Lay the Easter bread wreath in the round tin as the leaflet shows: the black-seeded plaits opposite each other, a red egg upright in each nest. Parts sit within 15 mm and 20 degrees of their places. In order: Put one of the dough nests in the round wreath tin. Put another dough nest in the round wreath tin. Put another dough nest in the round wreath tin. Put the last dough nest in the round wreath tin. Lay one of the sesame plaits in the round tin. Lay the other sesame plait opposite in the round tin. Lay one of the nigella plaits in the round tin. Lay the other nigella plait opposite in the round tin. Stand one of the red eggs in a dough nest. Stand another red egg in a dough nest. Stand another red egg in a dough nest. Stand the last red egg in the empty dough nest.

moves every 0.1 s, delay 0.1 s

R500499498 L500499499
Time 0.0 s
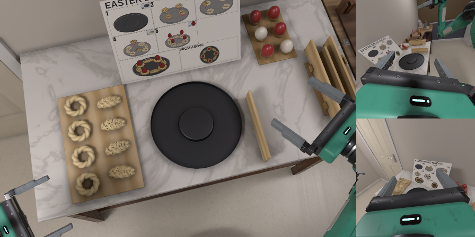C572 R556670314428517567568497574110e629747276 L434707268588508547542534416110e398771181

R500497498 L500497499
R500491498e500492500 L500492498e500492500
R500483499e500484499 L499484498e501484500
R500476498e500477500 L499476498e500477501
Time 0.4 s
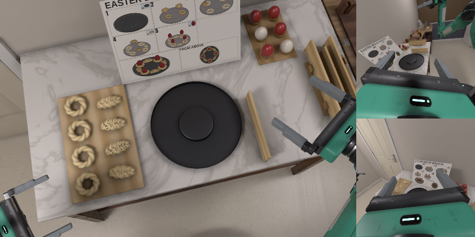C572 R556666314428517567568497574110e629743276 L434703268588508547542534416110e398767182

R500472498e502473502 L500472498e498475503
R499473498e502473502 L500473499e498476502
R499476499e501476501 L500476499e499477501
R500477498e501478500 L500477499e500478501
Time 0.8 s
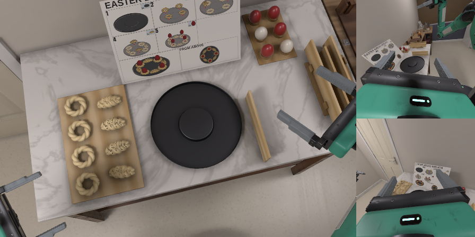C572 R555656314428517567568497574110e630732277 L434692268588508547542534416110e397757182

R500477498e500479500 L500478498e500479500
R500478498e500480500 L500479498e500479500
R500478498e500480500 L499479498e501479500
R500480498e499481499 L499480499e501480500
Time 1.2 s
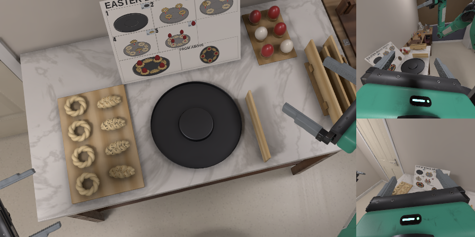C572 R556648314428517567568497574110e630725277 L434684268588508547542534416110e397750182

R500484498e497486497 L500484499e503482498
R500491499e497493497 L500491498e503489497
hold
hold
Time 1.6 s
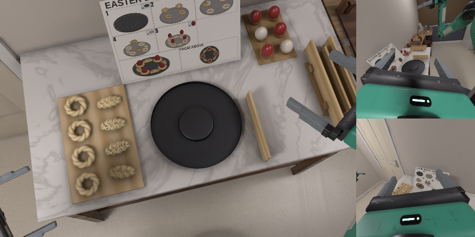C572 R556643314428517567568497574110e629720276 L434679268588508547542534416110e398743181

hold
hold
hold
B506500496
B518498488
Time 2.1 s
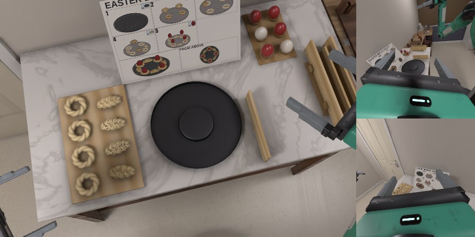C572 R556643314428517567568497574110e629719276 L434679268588508547542534416110e398743182

B533497479
B540496474
R498501504 L499501504 B540496473
B530497480
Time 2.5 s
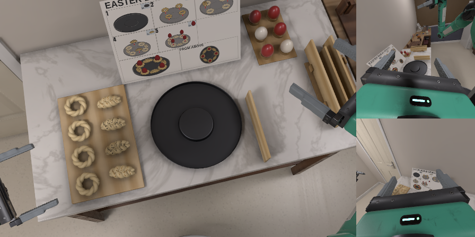C572 R558643325432517571572497569110e630719282 L434680287591508541536534413110e393743205

B515499490
hold
hold
hold
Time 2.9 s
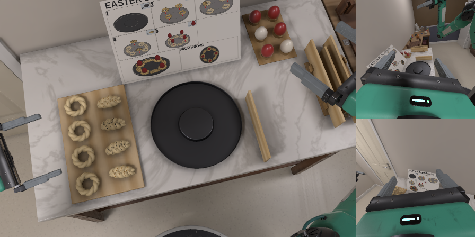C572 R561642328434516573574497567110e630719283 L435679293592508539534534412110e391743210

hold
hold
hold
hold
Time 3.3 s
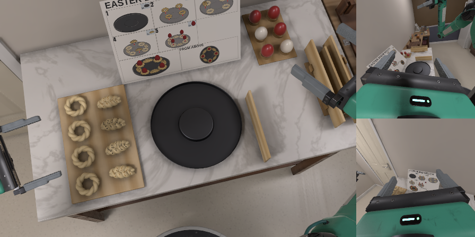C572 R560643329434517573574498567110e630719283 L435679294592508539534534412110e391743210

hold
hold
hold
R502506502499500499500 L499504500499498501478
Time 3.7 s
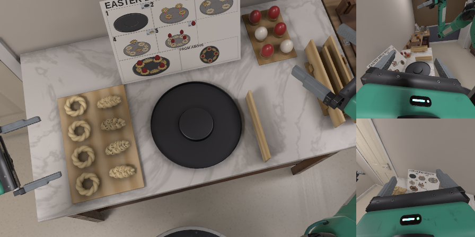C572 R560643328434517573574497567110e630719283 L435679293592508539534534412110e391743210

R505515504497499497500 L498509501498496502500
R509528508495498495500 L497518503495492504500
R513539512493497494500 L496526505493489505500
R515549516491497493500 L494534507491487506500
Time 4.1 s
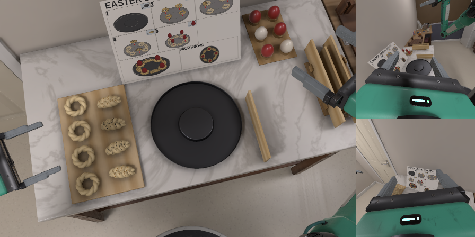C572 R563651332434524571572497569110e627727278 L434685295588514546540531414088e390744205

R516553516491497492500 L493540509490485507500
R516555516491497492500 L493542508490485507500e502507478
R515554515492498492500 L493544507489485506500
R515555514492498492500 L493545508489485506500
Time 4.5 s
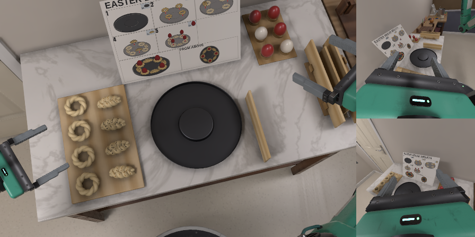C572 R570674339434539564569499573110e624737268 L431702299575529559555523420088e391747195

R514555514493498492500 L493548508489485506500
R513555513493497493500 L492550507488486505500e508508484
R513554512493498493500 L492550506488486504500e510509487
R513555512493498493500 L493551506488486504500e511509489
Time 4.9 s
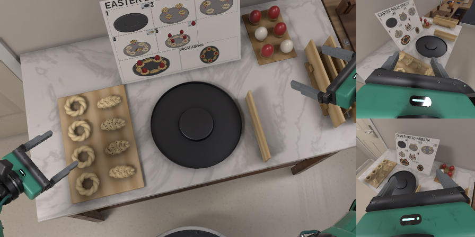C572 R576697345436552556566499575110e622742258 L428722303559545567569515429088e393750188

R513556511494498493500 L494553505488487503500e512509490
R512554510495498494500 L494552505489488502500e513508492
R511553509495498494500 L494552504489489502500e514509494
R509545508496499495500 L494550503490490502500e514508496
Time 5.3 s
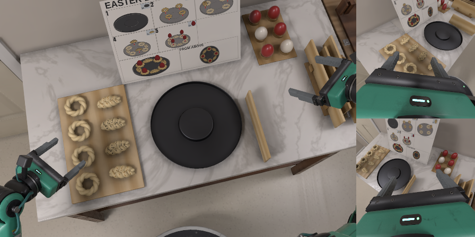C572 R581721351440563549563500577110e622744251 L426745305544559568581506442088e399754184

R507537506497499496500 L494547503491491502500e514508498
R505525503498499497500 L496539502493493501500
R502514501 L497530501495494500500
R501505500 L498520500496496500500
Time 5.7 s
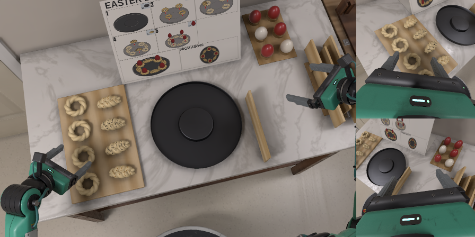C572 R584735353442568545562500579110e621745248 L424763307536567565587501451088e404756183

L499513500
L499505500499499501500
hold
hold
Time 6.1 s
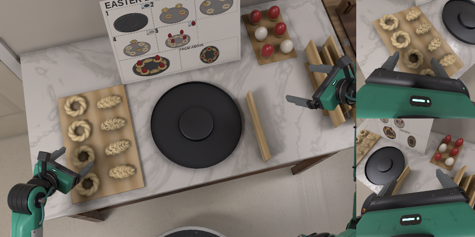C572 R584736354442568545562500579110e621745248 L424769307533570564589500454088e405757183

L499499498
hold
hold
R499498498
R499497497 L499499498
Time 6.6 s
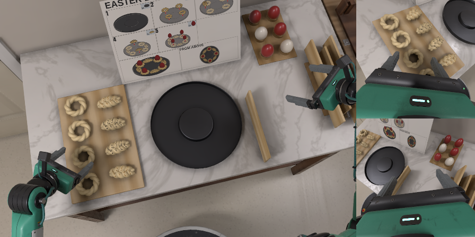C572 R584736353442568546562500579110e621745248 L423768307533570564589500454088e405757183

hold
hold
hold
L501507503
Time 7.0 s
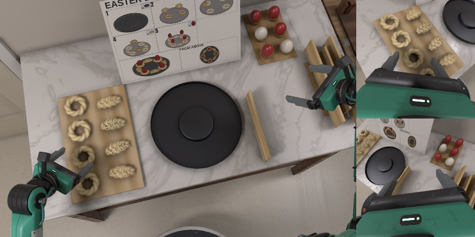C572 R584736353442568546562500579110e621745248 L423768307533570564589500454088e404757183

L503515507500500499500
L504522509
L503525508
L502521505
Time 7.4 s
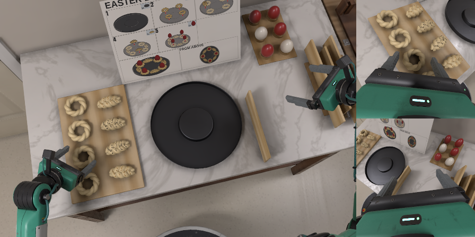C572 R584736353442568545562500579110e621745248 L425777311534569564589499453088e407758185

L501513501
L500505499
hold
L499499499
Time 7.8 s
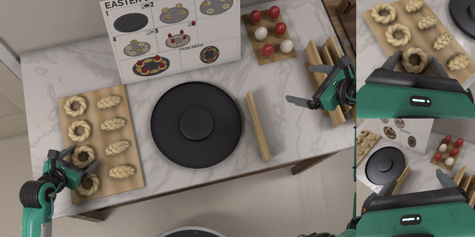C572 R584736353442568546562500579110e621745248 L425781311534569564589499454088e408758185

L499499499500500500469
hold
hold
hold
L500496499
